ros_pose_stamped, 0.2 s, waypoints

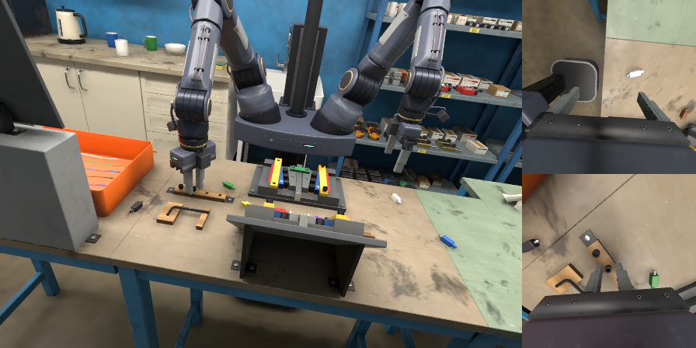R 546 -247 26, 0 0 -100, -87 50 0, 25. L 347 299 102, 0 -1 -100, 100 0 0, 108. Base. Camera 1174 -26 487, -85 -6 -52, -14 99 10
right_pose: {position: {x: 0.5455, y: -0.2470, z: 0.0263}, orientation: {x: -0.501, y: 0.866, z: -0.002, w: 0.000}}
right_gripper: {position: 0.0247}
left_pose: {position: {x: 0.3467, y: 0.2988, z: 0.1022}, orientation: {x: 0.708, y: 0.707, z: -0.002, w: 0.002}}
left_gripper: {position: 0.1077}
base: {forward: 0.0000, left: 0.0000, turn_left: 0.000}

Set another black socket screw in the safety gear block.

right_pose: {position: {x: 0.5455, y: -0.2470, z: 0.0264}, orientation: {x: -0.501, y: 0.865, z: -0.002, w: 0.001}}
right_gripper: {position: 0.0018}
left_pose: {position: {x: 0.3469, y: 0.2986, z: 0.1021}, orientation: {x: 0.708, y: 0.707, z: -0.002, w: 0.002}}
base: {forward: 0.0000, left: -0.0001, turn_left: 0.000}
